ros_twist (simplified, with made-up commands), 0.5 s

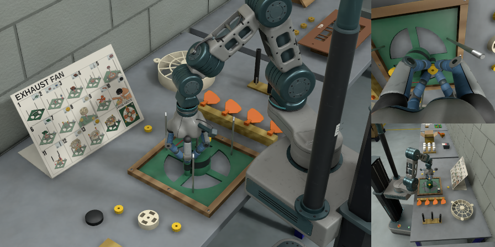R 337 237 889, 0 0 -100, 65 76 0, 19, tips 0 -20 157, 18 0 157, 0 19 157, -20 0 157. Base. Camera -609 1089 2024, 58 -52 -63, -67 -74 0

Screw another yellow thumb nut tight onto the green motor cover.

twist: {linear: {x: 0.000, y: -0.001, z: -0.001}, angular: {x: 0.00, y: 0.00, z: 0.37}}
gripper: {position: 0.031}
thumb: {thumb_x: 0.000, thumb_y: -0.027, thumb_z: 0.007}
index: {index_x: 0.035, index_y: 0.000, index_z: 0.011}
middle: {middle_x: 0.000, middle_y: 0.034, middle_z: 0.011}
ring: {ring_x: -0.038, ring_y: 0.000, ring_z: 0.011}
cmd_vel: {linear: {x: 0.000, y: 0.000}, angular: {z: 0.000}}
